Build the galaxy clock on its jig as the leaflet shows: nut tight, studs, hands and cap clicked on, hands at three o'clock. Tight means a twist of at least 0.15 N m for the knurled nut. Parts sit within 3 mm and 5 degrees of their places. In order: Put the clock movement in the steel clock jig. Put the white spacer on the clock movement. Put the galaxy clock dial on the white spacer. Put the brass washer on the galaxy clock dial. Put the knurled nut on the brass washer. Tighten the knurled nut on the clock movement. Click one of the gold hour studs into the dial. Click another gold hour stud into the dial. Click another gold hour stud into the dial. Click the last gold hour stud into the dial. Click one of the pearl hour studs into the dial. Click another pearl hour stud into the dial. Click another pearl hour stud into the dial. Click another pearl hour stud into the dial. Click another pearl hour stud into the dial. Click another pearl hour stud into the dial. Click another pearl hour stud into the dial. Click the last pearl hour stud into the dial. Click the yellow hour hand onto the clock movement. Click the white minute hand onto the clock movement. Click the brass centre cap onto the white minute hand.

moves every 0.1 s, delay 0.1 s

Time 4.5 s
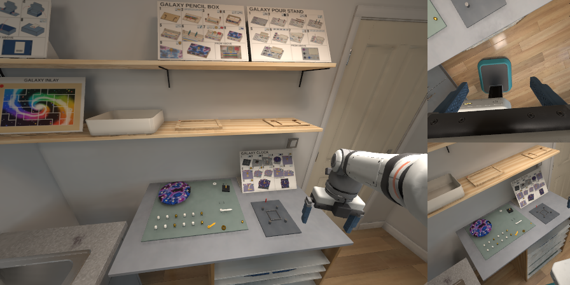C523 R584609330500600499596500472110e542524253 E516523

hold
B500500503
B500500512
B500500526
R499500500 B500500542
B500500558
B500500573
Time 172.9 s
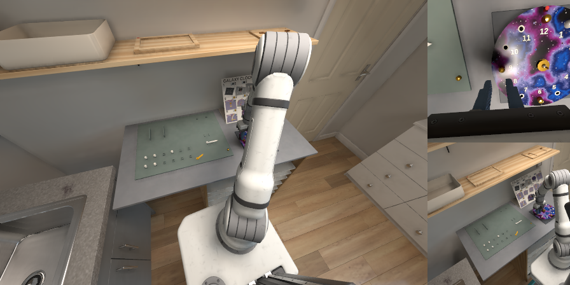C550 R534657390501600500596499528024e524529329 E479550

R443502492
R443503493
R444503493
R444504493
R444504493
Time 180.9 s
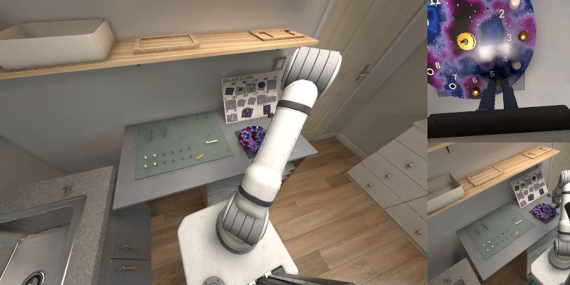C550 R577667386500600500596500528012e548538333 E479550

hold
R500500500
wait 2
R499500500
R499501501
R499503501
R499505501
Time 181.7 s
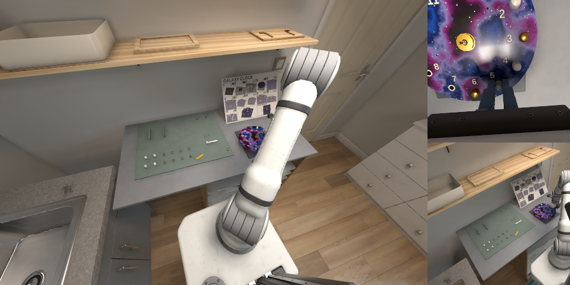C550 R577668387500600500596500528012e548538334 E479550

R499507501
R499509501
hold
hold
R499505501
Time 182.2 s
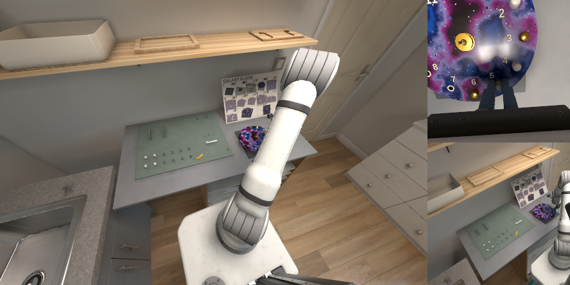C550 R577668387501600500596499528012e549538335 E479550

R499502501
R499499500
R500497500
hold
R500498500
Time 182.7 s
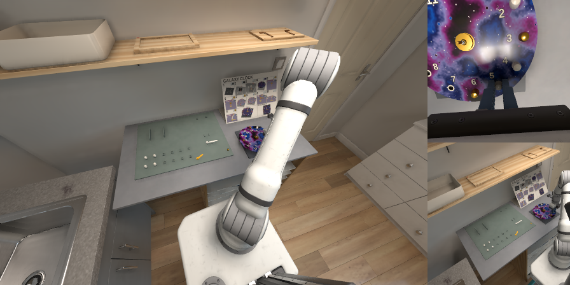C550 R577668386500600500596500528012e548538334 E479550

hold
hold
R500500500
R500501500500500500512
hold
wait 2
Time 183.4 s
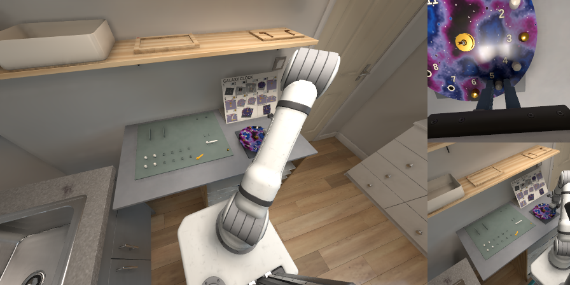C550 R577668386500600500596500528024e549538334 E479550

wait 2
R499492500
R496484499
R483483497
R468488494
R453493492
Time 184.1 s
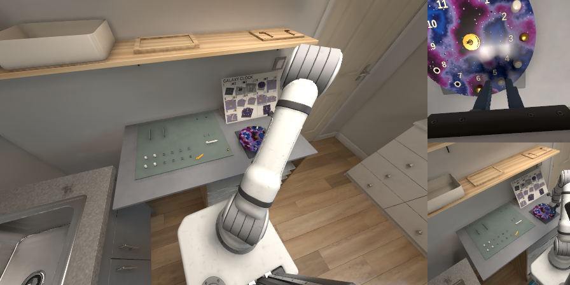C550 R570662385500600500596500528024e543534330 E479550

R445496490
R441497489
R441498489500500501500
R441498489
R441498489
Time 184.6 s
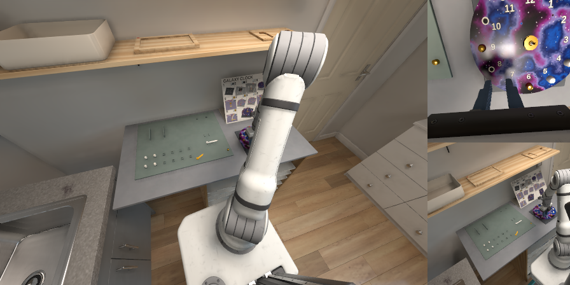C550 R545661380501600500596500528024e529528326 E479550

R440498489
R440498489
R440499489
R440500489
R440501490
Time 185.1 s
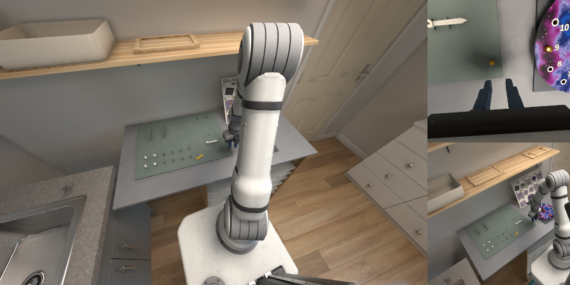C550 R512660374501600500596499528024e515525322 E479550

R440501489
R440501489
R440502489
R440503490
R440504490
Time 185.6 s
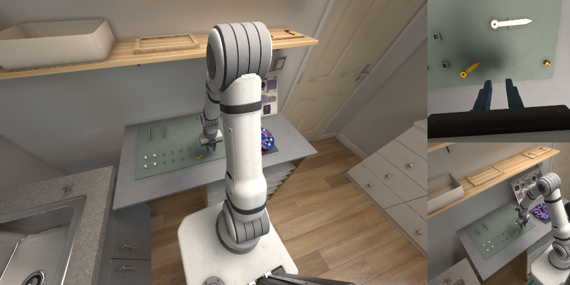C550 R482661368501600500596499528024e500525320 E479550

R440504489500500502500
R440505489
R440505489
R440506489
R440506489
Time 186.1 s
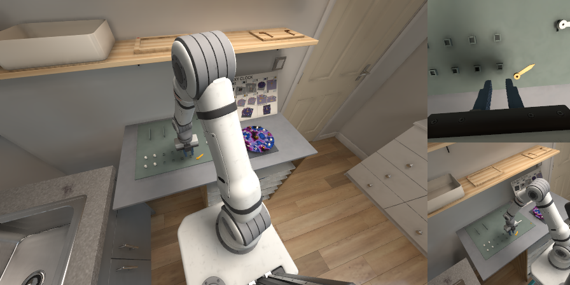C550 R452663362501600500596499528024e485529319 E479550

R440507490
R440506490
R442506490
R448505490
R456505492
